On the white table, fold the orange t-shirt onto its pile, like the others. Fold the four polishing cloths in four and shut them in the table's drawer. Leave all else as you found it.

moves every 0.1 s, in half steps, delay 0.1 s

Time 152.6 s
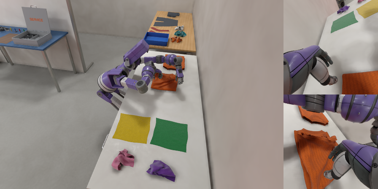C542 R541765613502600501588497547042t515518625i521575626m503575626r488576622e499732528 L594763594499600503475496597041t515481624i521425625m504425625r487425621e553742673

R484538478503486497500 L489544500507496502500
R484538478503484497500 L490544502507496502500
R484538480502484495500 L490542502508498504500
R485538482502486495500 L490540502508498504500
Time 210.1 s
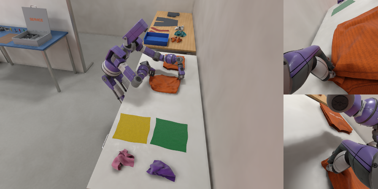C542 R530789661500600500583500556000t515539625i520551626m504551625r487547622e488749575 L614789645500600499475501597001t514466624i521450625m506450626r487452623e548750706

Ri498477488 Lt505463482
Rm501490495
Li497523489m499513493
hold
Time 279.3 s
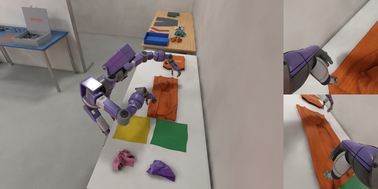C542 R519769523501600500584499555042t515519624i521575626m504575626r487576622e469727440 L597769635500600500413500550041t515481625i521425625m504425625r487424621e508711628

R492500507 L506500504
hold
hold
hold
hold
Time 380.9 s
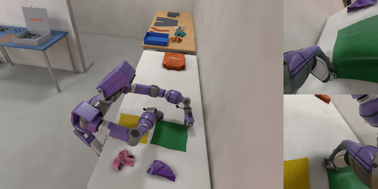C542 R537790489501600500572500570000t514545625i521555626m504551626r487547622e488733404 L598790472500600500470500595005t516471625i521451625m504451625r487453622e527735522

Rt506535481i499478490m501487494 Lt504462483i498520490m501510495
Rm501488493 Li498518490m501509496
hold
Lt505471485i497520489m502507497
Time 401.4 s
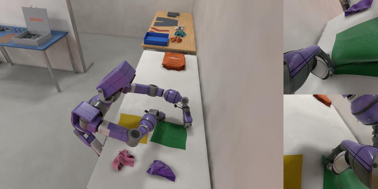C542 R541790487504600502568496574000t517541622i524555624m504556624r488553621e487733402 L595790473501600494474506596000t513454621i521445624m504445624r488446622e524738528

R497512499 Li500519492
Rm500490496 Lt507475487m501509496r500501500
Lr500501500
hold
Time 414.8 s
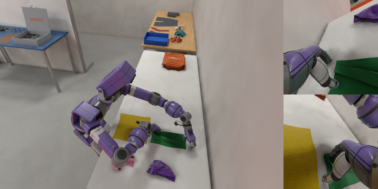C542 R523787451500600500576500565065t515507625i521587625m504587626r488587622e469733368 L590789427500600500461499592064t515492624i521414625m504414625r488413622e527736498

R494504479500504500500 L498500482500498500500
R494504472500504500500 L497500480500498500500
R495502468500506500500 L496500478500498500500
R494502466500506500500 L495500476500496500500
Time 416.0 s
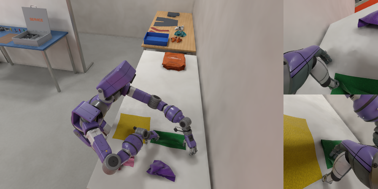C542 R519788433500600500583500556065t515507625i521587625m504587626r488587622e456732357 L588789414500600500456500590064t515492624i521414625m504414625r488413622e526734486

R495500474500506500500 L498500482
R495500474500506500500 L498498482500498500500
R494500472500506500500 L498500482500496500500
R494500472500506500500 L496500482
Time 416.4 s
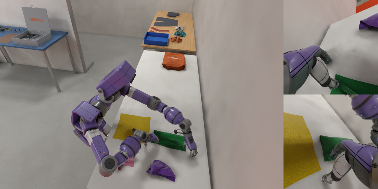C542 R517788428500600500585499552065t515507625i521587625m504587626r488587622e452731354 L587789410500600500454500589064t515492624i521414625m504414625r488413622e525733482

R494500477500506500500 L496500484500498500500
R495500481 L497500486500498500500
R496500484498502501500 L498500490
R498500488498502501500 L500500494
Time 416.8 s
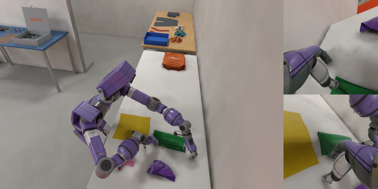C542 R516788423500600500587499550065t515507625i521587625m504587626r488587622e448731352 L587789407500600500452500588064t515492624i521414625m504414625r488413622e524732479

R500500494500502500500
hold
hold
hold
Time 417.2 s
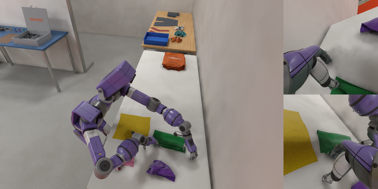C542 R516788422500600500587500549065t515507625i521587625m504587626r488587622e448731351 L587789406500600500452500588064t515492624i521414625m504414625r488413622e523732478

hold
R499496498 L499496498500498500500
R500490494500502500500 L496488495
R500478487500506500500 L493476494
R501470485500508500500 L492468495499498498500
R504468488501512502500 L489466500
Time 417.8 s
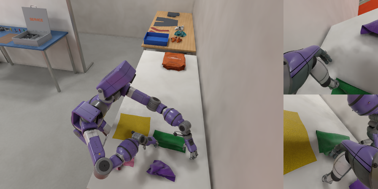C542 R516785420501600500589499546065t515507625i521587625m504587626r488587622e447729350 L586785405500600500451500587064t515492624i521414625m504414625r488413622e525732481

R507468491501514502500 L489466506500498500500
R508466493500512500500 L492466512500498500500e514488533
R508468493500512500500 L491468516500498500500
R512468493500514500500 L489468523501498502500
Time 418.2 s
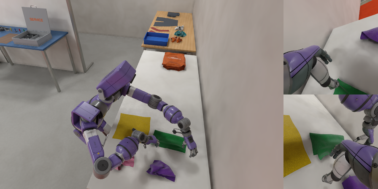C542 R517778418500600500593500538065t515507625i521587625m504587626r488587622e447726350 L584778407501600500449500586064t515492624i521414625m504414625r488413622e527730488

R515468494500512500500 L490470525501498502500
R511476496500510500500 L494478524500498500500
R508486497 L496486518500498500500
R504494500500502500500
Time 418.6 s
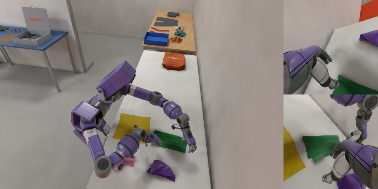C542 R520772417500600501595500530065t515507625i521587625m504587626r488587622e449724350 L582772412501600500448500585064t515492624i521414625m504414625r488413622e529729495

hold
R500500500
hold
Rt500502500i500497500m500497500r500498500 L499500503t500497500i500503500m500503500r500503500
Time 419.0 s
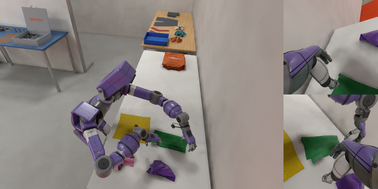C542 R520772417500600500596500530065t515507625i521587625m504587626r488587622e449724350 L582772413500600500448500585064t515492624i521414625m504414625r488413622e529729495

Rt500508500i500491500m500492500r500492500 L493498511t500491500i500508500m500508500r500508500
R500500500500502500500t500512500i500487500m500488500r500488500 L489496523t500488500i500512500m500512500r500512500
R501500502t500511500i500488500m500488500r500488500 L485494540t500488500i500512500m500512500r500512500
R503500503500502500500t500510500i500495500m500494500r500495500 L476492551t500498500i500502500m500501500r500505500
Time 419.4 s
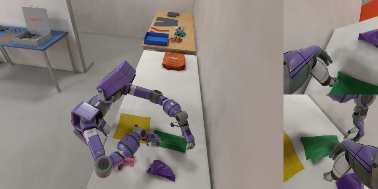C542 R520772417500600500596500529044t515517625i521575625m504576626r488576622e449724350 L580771417501600500448500585042t515482624i521425625m504425625r488424622e530730502

R504502505500504500500t500503500i500495500m500495500r500495500 L469494560t501486498i500507499m500503500r500505500
R505502507t500503500 L464494564t500499500i500503500m500503500
R505502509497504499500t500502499i500498500m500497499 L460494566t500497500e492500582
R505500509t501512498i500494499m500495499e513494506 L459496562t500497500i500503500m500502500e490496576
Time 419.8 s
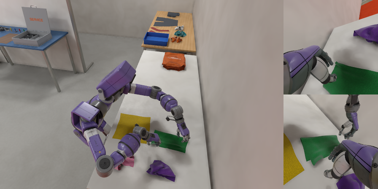C542 R521772418500600500596500526034t515522625i521570625m504571626r488572622e451724351 L572769431501600500448501585032t516476624i521429625m504428625r488429622e529731519

R504502511500504500500t500502500i500499500m500499500 L455498557499498503500t501482496i500510498m500504499
R505502513t500508498i500495499m500498499 L454498553t500497500i500503500m500501500
R505504513500504500500t499495501i500503501m500502501 L453500547t499506501i500497500
R506502515m500502500 L451500541i500494501
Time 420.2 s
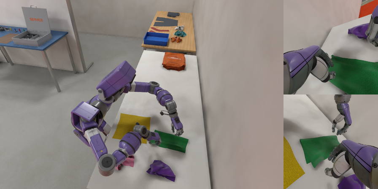C542 R522772421500600500597500524024t515529623i521567625m504568625r488571622e454724353 L563769442501600499447501585023t516470623i521434625m504430625r488429622e525731533

R506504517500504500500 L447502536
R506506517500504500500 L446504533t500502500
R506512521500504500500 L445512531
R507516525500506500500 L444520527501498502500
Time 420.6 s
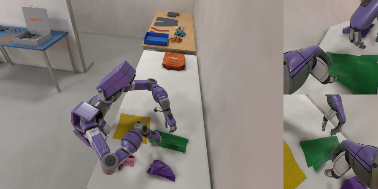C542 R524774425500600500598500521032t515523624i521570626m504571625r488571622e458726356 L551770450500600499447501585031t515477624i521430625m504430625r488429622e520732543

R509520531 L443528525e479498535
R508520533500504500500 L441534524
R508522533500504500500 L444534521
R507522530500504500500 L451532516
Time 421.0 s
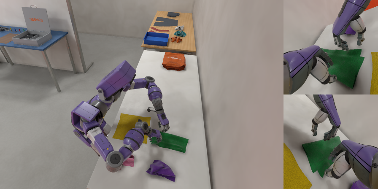C542 R525778431500600500598500518032t515523624i521570626m504571625r488571622e463729361 L539777455500600500446500584031t515476624i521430625m504430625r488429622e516732550

R505516524500504500500 L464526511
R504510516 L474518505500498500500
R503506508 L486508503
L494502500
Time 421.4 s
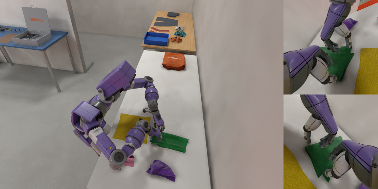C542 R526781435500600500599500516032t515523624i521570626m504571625r488571622e466731364 L532781456500600499445501584031t515476624i521430625m504430625r488429622e513734552

hold
hold
R499500496500502500500 L501500502
R499500492500504500500 L502500506
R501502485500508500500 L504500511
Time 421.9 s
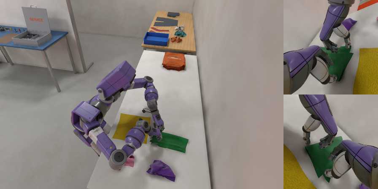C542 R526781435500600500599500515032t515523624i521570626m504571625r488571622e465731364 L532781456500600500445500584031t515476624i521430625m504430625r488429622e513733553

R499504479500512500500 L504500516
R499506479500514500500 L504498518
R499506481499514498500 L504498522503500501500
R501510485500512500500 L505500526
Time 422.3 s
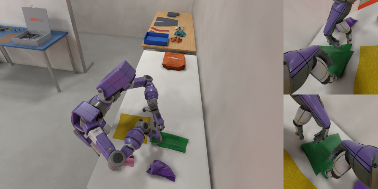C542 R526782431500600500600500506032t515523624i521570626m504571625r488571622e464732362 L533780460500600500445500584031t515476624i521430625m504430625r488429622e511731556

R500516487500510500500 L506500528
R498524490500512500500 L506500534
R499528492500510500500 L507500536
R500524496500508500500 L506500528
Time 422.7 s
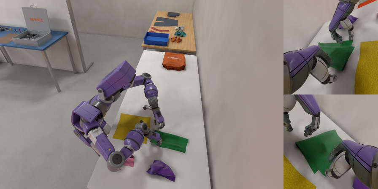C542 R526786428500600500600500498032t515523624i521570626m504571625r488571622e463735363 L535781467500600501445499584031t515476624i521430625m504430625r488429622e507728561

R499518498 L504500518
R500510500499502498500
L501500504
R500500500
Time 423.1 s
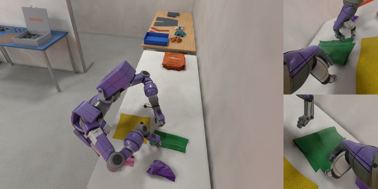C542 R526789428501600500600499495032t515523624i521570626m504571625r488571622e462737363 L535780470500600501445499584031t515476624i521430625m504430625r488429622e506726563

hold
hold
R500502500
R500506500
R500508500
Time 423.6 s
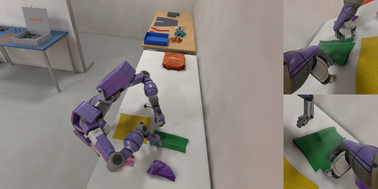C542 R526790427501600500600499495032t515523624i521570626m504571625r488571622e462737363 L535780470500600501445499584031t515476624i521430625m504430625r488429622e506726563

R500506500
R500508500
Rt501500500
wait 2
Ri501501500
Rt501501500
hold
R498508501
Rt501503500i500497500m500498500r500497500
Rt501505500i500495500m500495500r500494500
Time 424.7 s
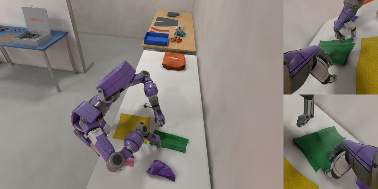C542 R526790428501600500600499495032t514523624i521570625m504570625r488571622e462737363 L535780470500600501445499584031t515476624i521430625m504430625r488429622e506726563

hold
Rt500505500i500495500m500495500r500494500
Rt500505500i500496500m500496500
hold
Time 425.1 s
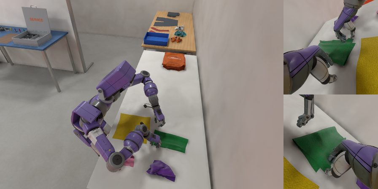C542 R526790428501600500600499495023t515527624i521565626m504564625r488564622e462737363 L535780470500600501445499584031t515476624i521430625m504430625r488429622e506726563

Rm500499500r500496500
Rt501507499i500495499m500498500r500495500
Rt501511497i499493498m500497499r500495500
hold
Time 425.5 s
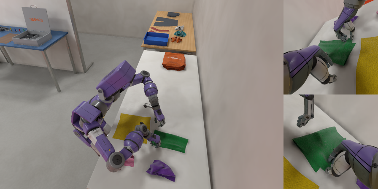C542 R526790428501600500600499495013t515533624i521560625m504562625r488559622e462737363 L535780470500600501445499584031t515476624i521430625m504430625r488429622e506726563

Rm500498499r500497500
Rt500501500i500499500m500499500
Rt500499501
Rt500501500i500499500
R497506499500500500500t502512496i500492498m500496499
R497508499499500498500t503524488i500485494m500492497r500499500
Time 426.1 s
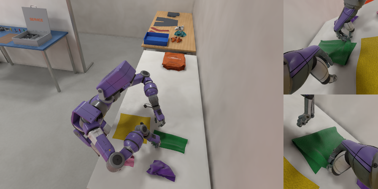C542 R526790428502600500600498495004t515539622i520557624m504559624r488556622e462737363 L535780470500600501445499584031t515476624i521430625m504430625r488429622e506726563

R497508499499500498500t504526487i499484494m500491497
R497508499499500498500t503526486i499484493m501492497r500498500
Rt503526487
R499510498i499482493m501494498r500498500
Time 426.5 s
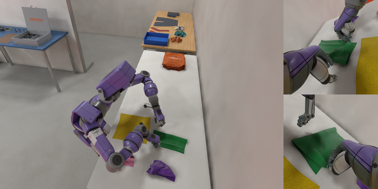C542 R526790428504600500600496495000t516542622i521555624m504555623r488554622e461738363 L535780470500600501445499584031t515476624i521430625m504430625r488429622e506726563

Rt503527486
R499508498m500493497r500498500
Rt505528486i503481492m500492497
Rr500498500
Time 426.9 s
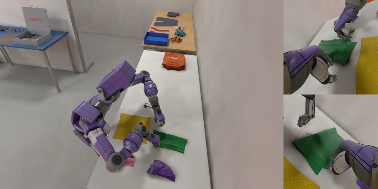C542 R526790428504600500600496495000t515543621i517555624m504553623r488552622e462738363 L535780470500600501445499584031t515476624i521430625m504430625r488429622e506726563

Ri503481491
Rt505527486i503480491m501493497r500498500
Ri503479491
R498510501
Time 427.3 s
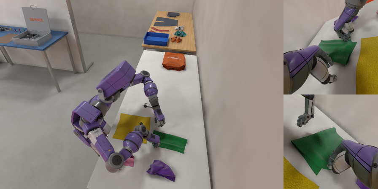C542 R526790427504600499600496495000t516547621i523555625m504549622r488550622e461738363 L535780470500600501445499584031t515476624i521430625m504430625r488429622e506726563

Rr500499500
Ri499479490
Ri500478490m500496498
R500500500500500500500
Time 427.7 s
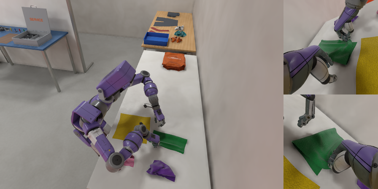C542 R526790428504600500600496495000t515547621i521555625m505549622r488549622e461738363 L535780470500600501445499584031t515476624i521430625m504430625r488429622e506726563

R499502503t504524486
R501504502501500502500m500496498r500499500
R500496504500500504500t504525486
R501488508
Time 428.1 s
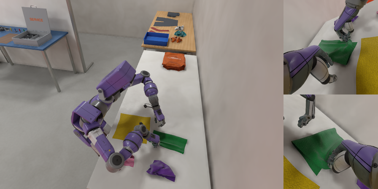C542 R526790428504600500600496495000t515547621i521554625m504548622r488549622e462737363 L535780470500600501445499584031t515476624i521430625m504430625r488429622e506726563

R502480512501500504500
R500478513501498504500m501496498
R500478511
R501480508499498503500
